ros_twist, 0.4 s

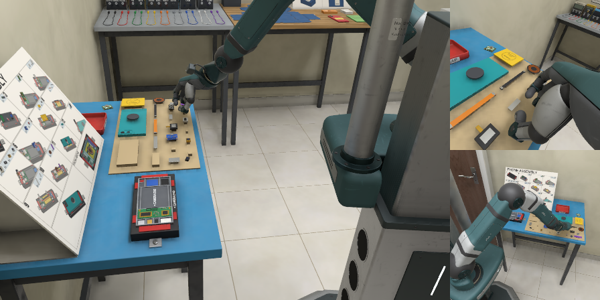R 354 578 42, -22 41 -89, 88 47 0, 15, tips 17 26 106, 17 68 108, 6 43 74. Base. Camera -672 399 542, 85 3 -53, 5 -100 3

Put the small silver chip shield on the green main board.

twist: {linear: {x: 0.000, y: 0.000, z: 0.000}, angular: {x: 0.00, y: 0.00, z: 0.00}}
gripper: {position: 0.015}
thumb: {thumb_x: 0.000, thumb_y: 0.000, thumb_z: 0.000}
index: {index_x: 0.000, index_y: 0.000, index_z: 0.000}
middle: {middle_x: 0.000, middle_y: 0.000, middle_z: 0.000}
cmd_vel: {linear: {x: 0.201, y: 0.004}, angular: {z: 0.092}}
